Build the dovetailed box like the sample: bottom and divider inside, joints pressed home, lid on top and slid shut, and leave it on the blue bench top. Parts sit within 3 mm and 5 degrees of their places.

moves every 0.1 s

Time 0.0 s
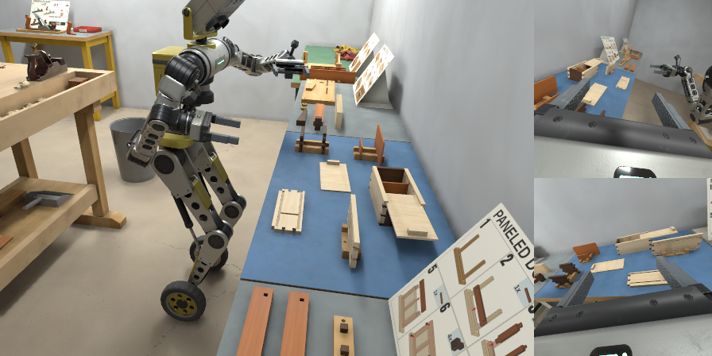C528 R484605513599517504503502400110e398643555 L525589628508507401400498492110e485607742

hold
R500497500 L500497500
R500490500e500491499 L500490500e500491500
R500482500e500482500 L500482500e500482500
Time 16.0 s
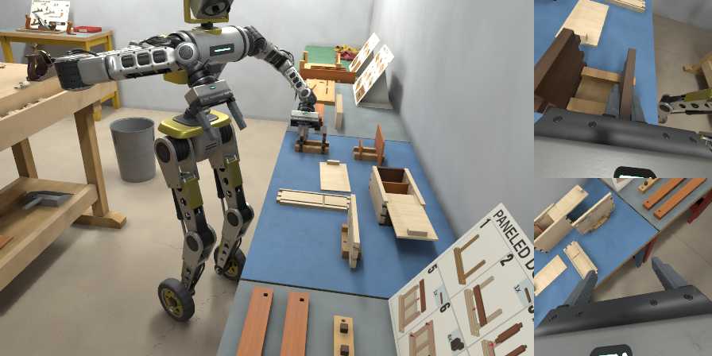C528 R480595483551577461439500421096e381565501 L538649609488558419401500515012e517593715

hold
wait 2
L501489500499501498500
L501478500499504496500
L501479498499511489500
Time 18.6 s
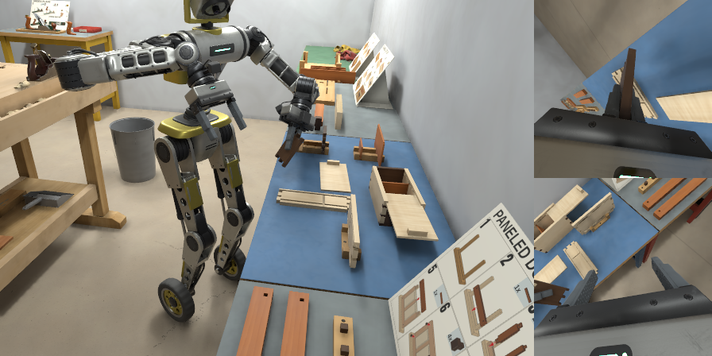C528 R480595483551577461439500421096e381565501 L522628537480578441579549538012e541609637

L486495444497522478500
L487499447497522478500
L488504452496522478500
L490513461496521480500
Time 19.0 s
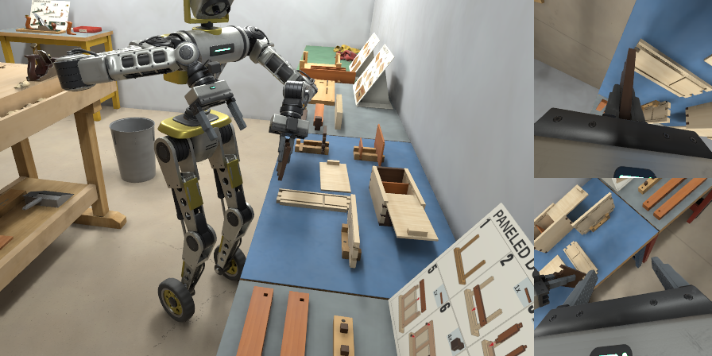C528 R480595483551577461439500421096e381565501 L516628512489582443599515502012e536600614

L493520472497519482500
L497524485497512488500
L500524495498506494500
L500516500
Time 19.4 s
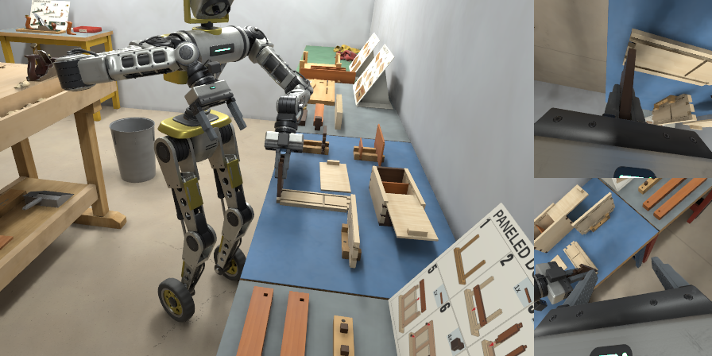C528 R480595483551577461439500421096e381565501 L514638506493582443599499486012e531600609

hold
hold
hold
L501503502
L501506502
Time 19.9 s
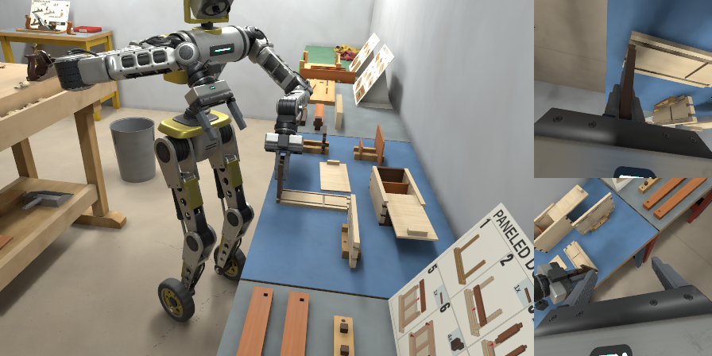C528 R480595483551577461439500421096e381565501 L514639507493581442599499486012e531600609

L500507501
L500505500
L500503499
L500502499
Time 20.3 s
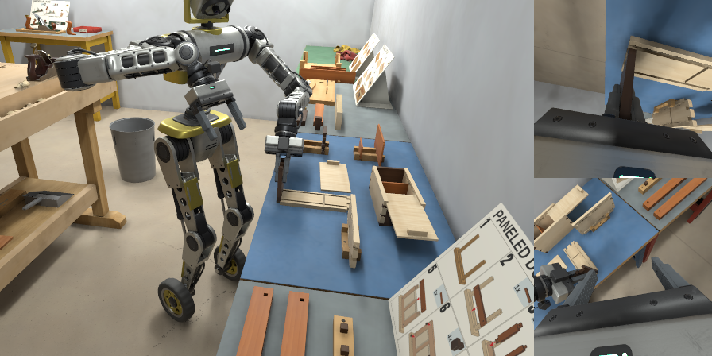C528 R480595483551577461439500421096e381565501 L514641507493582443599499486012e531601609

L500502498
L500502498500500500500
L500504499
L500506500
hold
